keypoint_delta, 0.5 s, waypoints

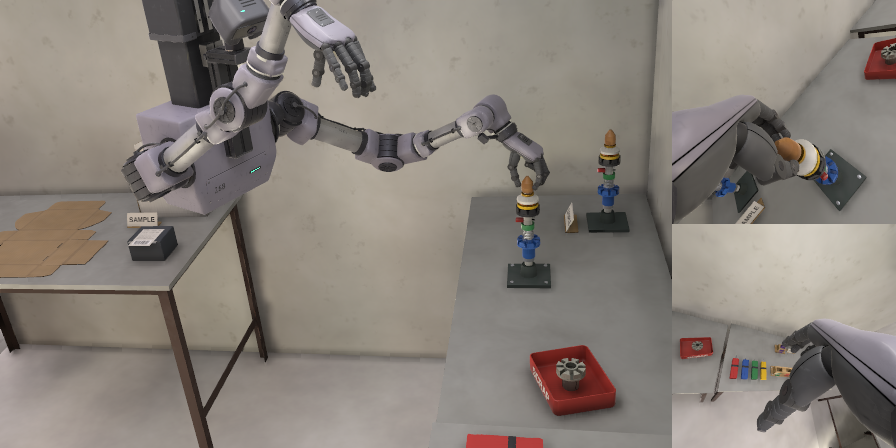R -38 371 1303, 0 100 0, 76 0 -65, 96, tips 15 -12 123, 26 105 124, 5 106 125, -16 106 122, -40 102 103. L 410 876 1891, 0 100 0, -85 0 52, 32, tips 15 -23 124, 23 -71 125, 5 -70 125, -12 -42 56, -28 -39 52. Base. Camera 1912, -6 44 90, 99 13 0

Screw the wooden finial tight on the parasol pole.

R500500500 L502501500492499449505499552t500500500i500499500m500498500r500502508l500502507 B500500500
